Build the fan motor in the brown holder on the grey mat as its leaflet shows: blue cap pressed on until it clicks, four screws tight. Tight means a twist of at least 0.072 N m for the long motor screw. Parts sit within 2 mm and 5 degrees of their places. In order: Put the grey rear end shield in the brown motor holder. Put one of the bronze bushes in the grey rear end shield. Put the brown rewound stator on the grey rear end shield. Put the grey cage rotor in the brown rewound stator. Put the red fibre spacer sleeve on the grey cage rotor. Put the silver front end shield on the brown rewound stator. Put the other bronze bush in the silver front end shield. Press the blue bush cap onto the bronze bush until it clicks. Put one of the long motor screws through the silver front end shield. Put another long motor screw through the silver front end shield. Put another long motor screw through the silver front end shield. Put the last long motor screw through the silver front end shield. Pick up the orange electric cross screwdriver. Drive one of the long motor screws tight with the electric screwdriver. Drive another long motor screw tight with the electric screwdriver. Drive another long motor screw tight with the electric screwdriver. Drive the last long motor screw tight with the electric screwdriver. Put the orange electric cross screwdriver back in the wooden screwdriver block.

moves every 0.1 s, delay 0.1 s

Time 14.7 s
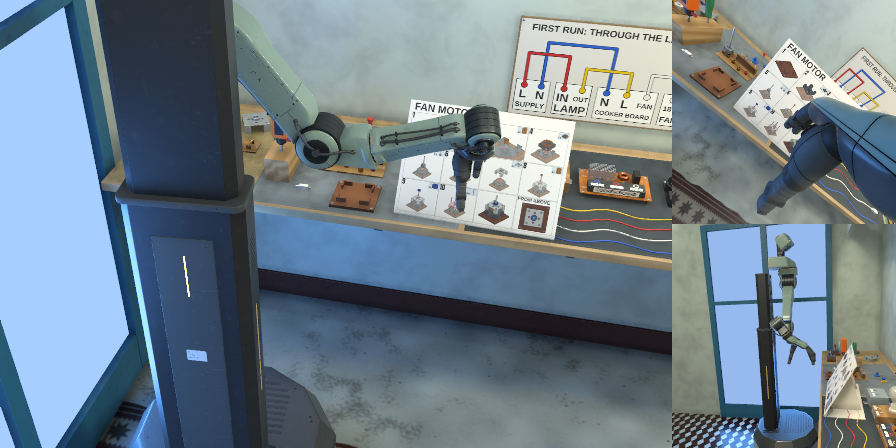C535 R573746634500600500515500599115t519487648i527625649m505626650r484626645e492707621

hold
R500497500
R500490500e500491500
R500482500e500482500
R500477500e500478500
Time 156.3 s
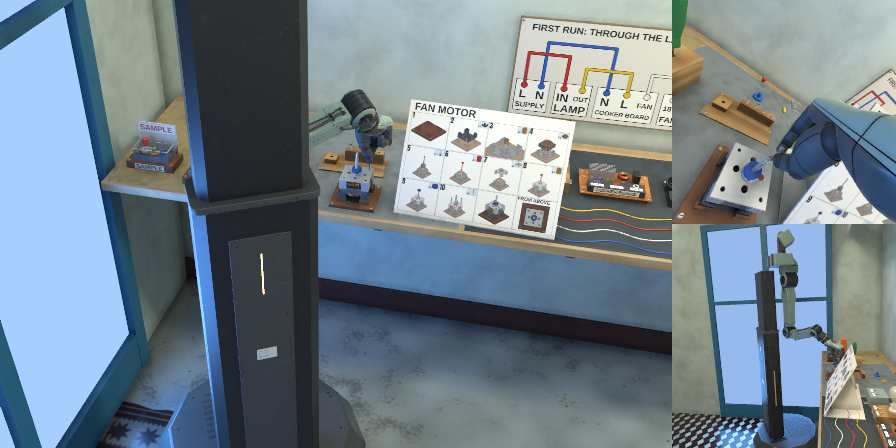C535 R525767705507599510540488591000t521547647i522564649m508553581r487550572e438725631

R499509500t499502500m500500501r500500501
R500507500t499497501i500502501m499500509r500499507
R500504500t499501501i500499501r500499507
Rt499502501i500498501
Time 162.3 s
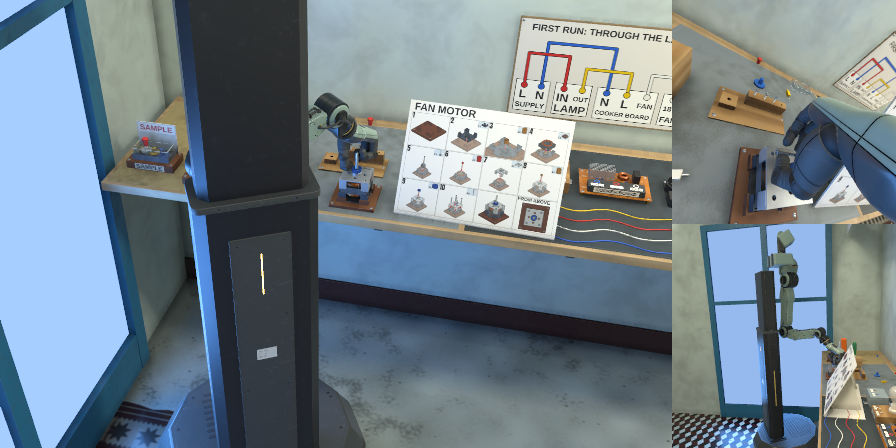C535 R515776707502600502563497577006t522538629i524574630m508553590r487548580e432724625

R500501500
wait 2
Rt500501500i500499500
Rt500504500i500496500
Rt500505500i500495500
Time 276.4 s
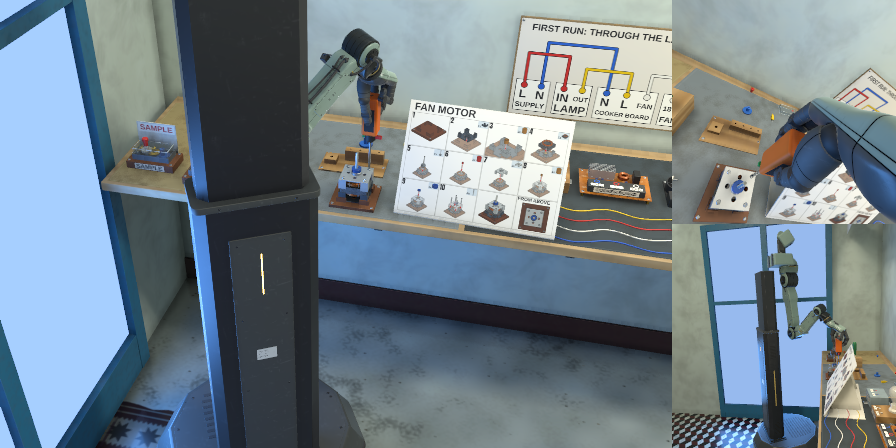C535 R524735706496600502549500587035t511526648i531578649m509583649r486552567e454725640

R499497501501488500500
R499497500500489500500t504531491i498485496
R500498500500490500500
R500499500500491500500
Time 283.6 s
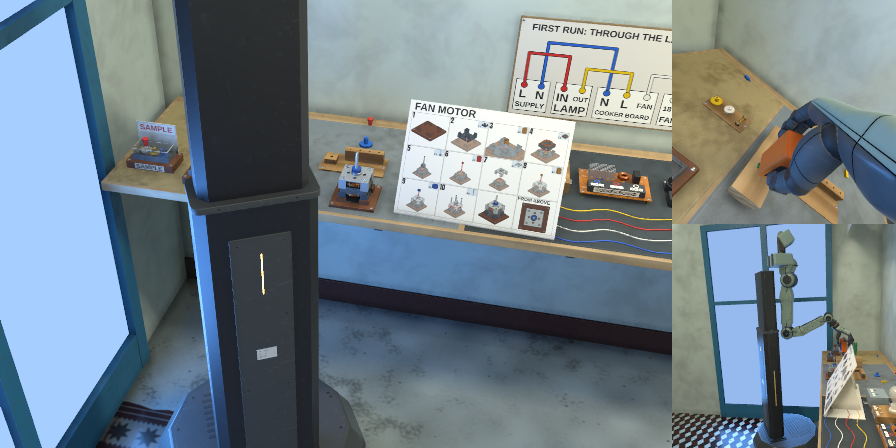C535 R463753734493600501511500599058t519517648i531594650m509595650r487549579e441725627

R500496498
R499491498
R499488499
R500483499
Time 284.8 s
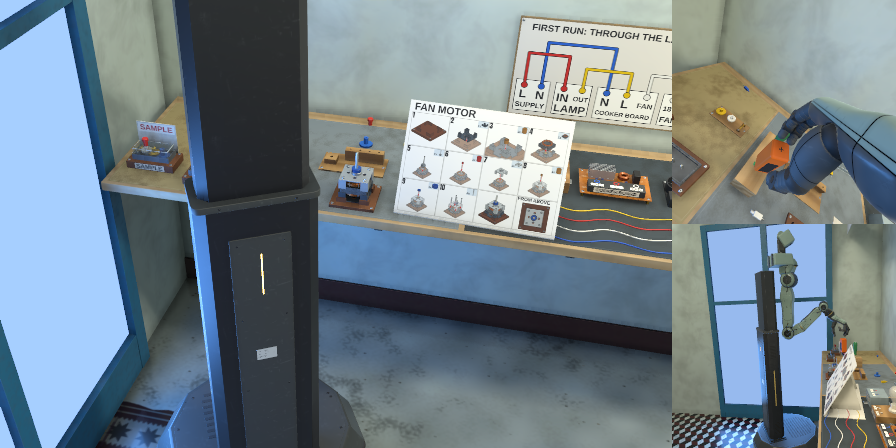C535 R461732725494600502511499599058t519518649i531594650m509594650r487548579e442725630

hold
hold
hold
hold
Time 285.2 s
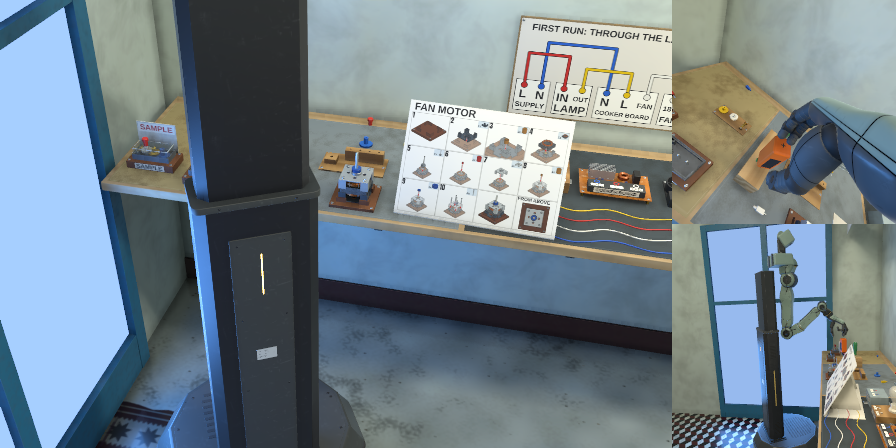C535 R460732724493600501511500599058t519518649i531594650m509594650r487548579e441725627

hold
hold
hold
hold
hold
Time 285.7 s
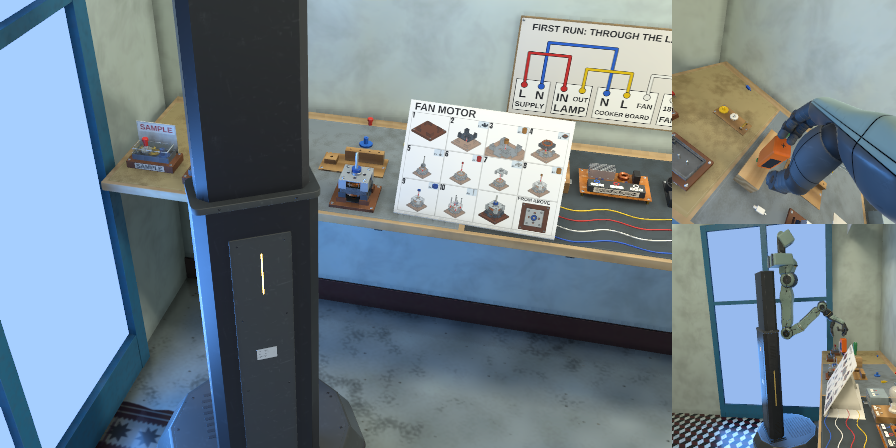C535 R460732724493600501511500599058t519518649i531594650m509594650r487548579e441725628

hold
hold
hold
hold
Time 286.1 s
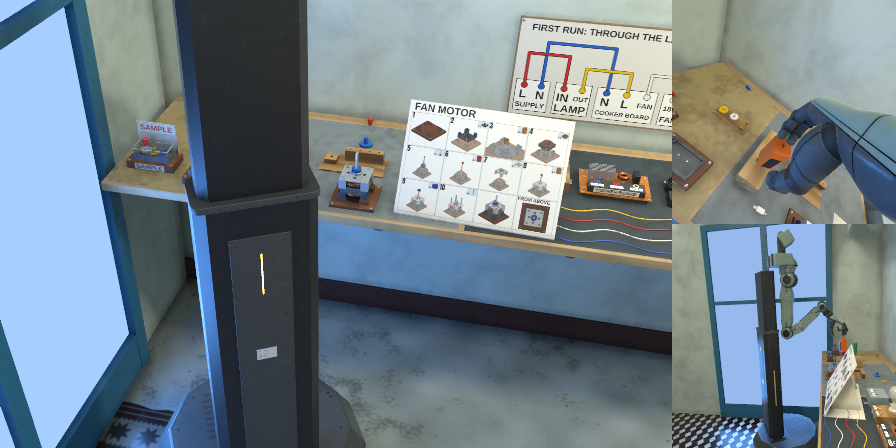C535 R460731724493600501511500599058t519518649i531594650m509594650r487548579e441725628

hold
hold
hold
hold
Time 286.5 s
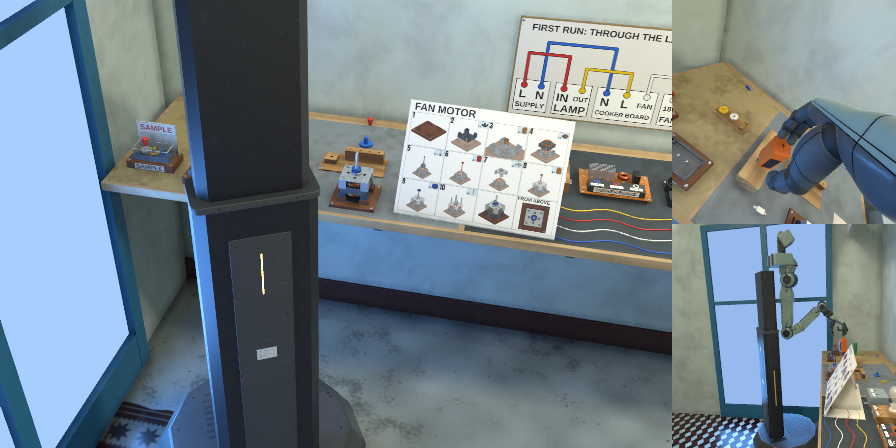C535 R460732724493600501511500599058t519518649i531594650m509594650r487548579e441725628

done
